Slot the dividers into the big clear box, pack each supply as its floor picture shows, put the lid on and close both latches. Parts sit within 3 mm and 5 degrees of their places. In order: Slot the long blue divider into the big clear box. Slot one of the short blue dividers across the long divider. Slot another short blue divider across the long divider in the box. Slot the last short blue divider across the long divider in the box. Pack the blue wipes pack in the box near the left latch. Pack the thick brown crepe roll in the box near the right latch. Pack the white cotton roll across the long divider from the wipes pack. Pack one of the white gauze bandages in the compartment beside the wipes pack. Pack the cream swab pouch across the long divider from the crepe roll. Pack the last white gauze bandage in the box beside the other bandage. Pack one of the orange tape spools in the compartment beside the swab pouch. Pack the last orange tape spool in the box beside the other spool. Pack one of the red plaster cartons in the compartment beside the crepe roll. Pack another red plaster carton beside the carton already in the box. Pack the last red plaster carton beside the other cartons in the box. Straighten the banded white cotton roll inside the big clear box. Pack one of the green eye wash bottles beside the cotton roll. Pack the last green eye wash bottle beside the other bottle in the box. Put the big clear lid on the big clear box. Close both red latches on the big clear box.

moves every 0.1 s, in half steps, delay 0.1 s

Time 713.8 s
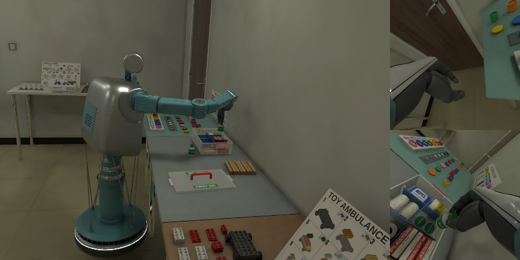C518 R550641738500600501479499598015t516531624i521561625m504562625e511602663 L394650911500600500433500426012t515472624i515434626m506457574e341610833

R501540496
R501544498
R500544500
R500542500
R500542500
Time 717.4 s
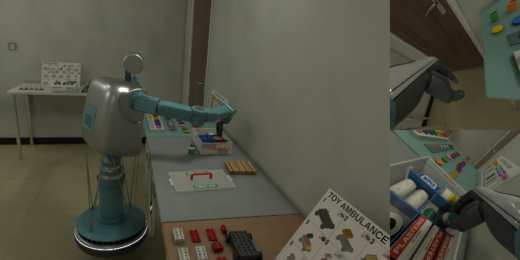C518 R550661737500600501479499598019t516530625i521563626m504564625e510611662 L394650911500600500433500426012t515472624i515434626m506457574e341610833

Rm500502500
hold
hold
R500498500
R501490498
R501478498
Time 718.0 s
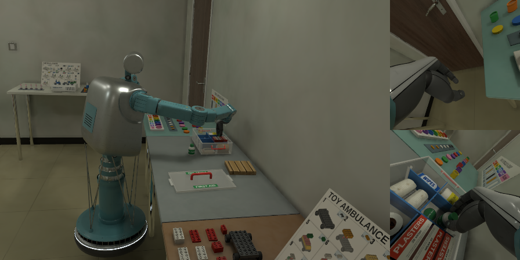C518 R550661737500600501479499598024t515527625i521566626m504567625e510611662 L394650911500600500433500426012t515472624i515434626m506457574e341610833

R500462500
R500454500
R500458500
R500472500
R500486500
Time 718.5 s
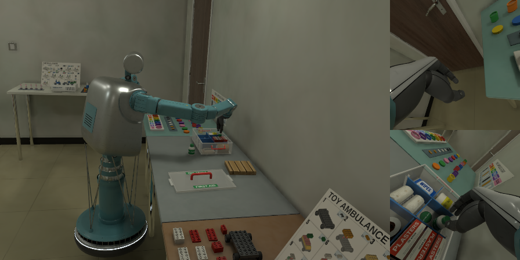C518 R550651737500600501479499598024t515527625i521566626m504567625e511607661 L394650911500600500433500426012t515472624i515434626m506457574e341610833

hold
hold
R498502506500516500500
R494502513500532500500
R491502514500538500500
